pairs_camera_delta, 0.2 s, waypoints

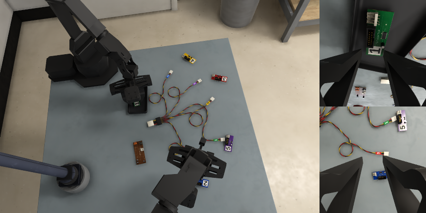R 114 147 758, 19 7 98, 95 26 -20, 28. L -92 -15 984, 13 70 71, 97 -25 6, 31. Camera 1740, -8 -43 -90

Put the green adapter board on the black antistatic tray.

R: position x=+0 y=+0 z=+0 rotation rx=+0.1 ry=+0.0 rz=+0.0 | L: position x=+0 y=-14 z=-28 rotation rx=-0.3 ry=+0.2 rz=-0.6 grip=+10
